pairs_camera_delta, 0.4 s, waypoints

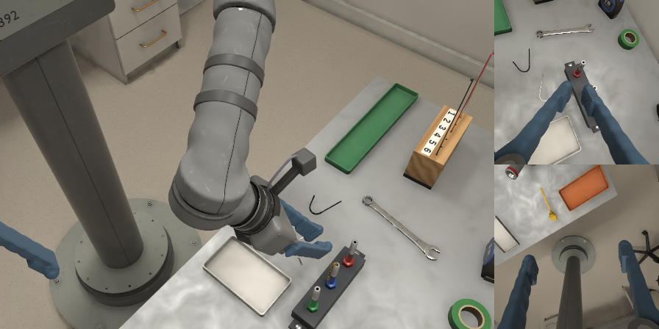R -277 134 490, 1 61 79, -88 38 -29, 124. L 106 118 726, 61 36 71, 32 70 -63, 16. Camera 775, 0 -61 -79

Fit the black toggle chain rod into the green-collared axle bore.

L: position x=+8 y=-34 z=+43 rotation rx=-9.5 ry=-24.1 rz=-12.4
